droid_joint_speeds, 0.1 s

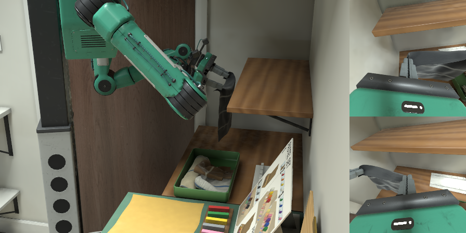R joints 44 26 -90 119 -23 -92 88, 515 -28 1092, 92 3 -39, 4 -100 1, 2. L joints -3 4 -5 117 22 -52 -35, 591 167 1082, 83 -34 -43, -48 -84 -26, 2. Torso joints 882. Base. Camera 113 -1744 1629, 12 93 -35, 99 -13 -1

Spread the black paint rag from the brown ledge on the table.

[-0.05, -0.08, -0.03, -0.28, -0.30, -0.03, 0.12, 0.97, 0.07, 0.04, -0.04, -0.30, 0.23, 0.37, -0.12, 0.97, 0.000, 0.000, 0.000, 0.00]
